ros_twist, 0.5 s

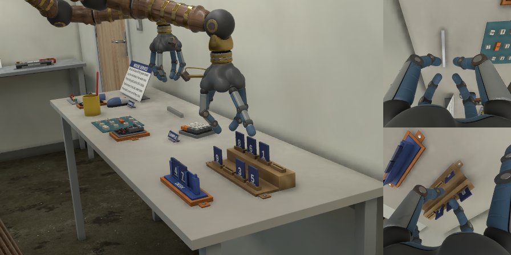R 726 -224 132, 0 0 -100, 97 24 0, 25, tips 0 -22 179, 145 0 158, 0 22 179, -146 0 158. L 677 532 163, 0 0 -100, -56 -83 0, 48, tips 0 34 179, 33 0 179, 0 -34 179, -33 0 179. Camera 398 -1578 514, 16 95 -26, 98 -19 -7

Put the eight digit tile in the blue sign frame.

right_twist: {linear: {x: 0.097, y: 0.074, z: -0.041}, angular: {x: 0.00, y: 0.01, z: 0.00}}
right_gripper: {position: 0.025}
right_thumb: {thumb_x: 0.000, thumb_y: 0.000, thumb_z: 0.000}
right_index: {index_x: 0.000, index_y: 0.000, index_z: 0.000}
right_middle: {middle_x: 0.000, middle_y: 0.000, middle_z: 0.000}
right_ring: {ring_x: 0.000, ring_y: 0.000, ring_z: 0.000}
left_twist: {linear: {x: 0.000, y: 0.000, z: 0.000}, angular: {x: 0.00, y: 0.00, z: 0.00}}
left_gripper: {position: 0.048}
left_thumb: {thumb_x: 0.000, thumb_y: 0.000, thumb_z: 0.000}
left_index: {index_x: 0.000, index_y: 0.000, index_z: 0.000}
left_middle: {middle_x: 0.000, middle_y: 0.000, middle_z: 0.000}
left_ring: {ring_x: 0.000, ring_y: 0.000, ring_z: 0.000}
